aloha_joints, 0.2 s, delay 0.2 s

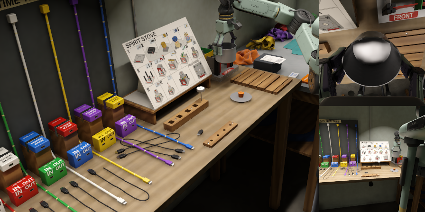R joints 44 108 -68 92 -68 111 -127, 705 44 1055, -2 1 -100, 3 -100 -1, 94. Torso joints 618. Base. Camera -417 1284 1703, 70 -52 -49, -63 -78 -8
[0.772, 1.891, -1.180, 1.603, -1.195, 1.931, -2.209, 0.79, 0.618, 0.000, 0.000, 0.000]

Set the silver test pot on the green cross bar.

[0.629, 1.909, -1.297, 1.129, -1.355, 1.962, -2.511, 0.72, 0.618, 0.000, 0.000, 0.000]
